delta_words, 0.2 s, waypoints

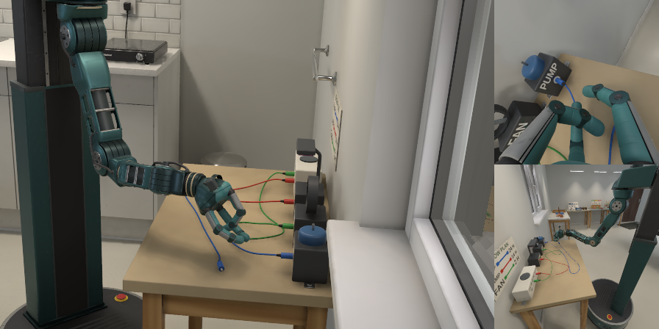R 26 643 1354, 67 59 -45, -65 76 3, 29, tips 0 29 106, 17 10 152, -17 10 152. Base. Camera 1487, 2 33 94, 100 -5 0

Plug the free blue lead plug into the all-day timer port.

R left 30 away 5 cw 8 tipright 5 close 1t500500500i500500500m500500500 B500500500
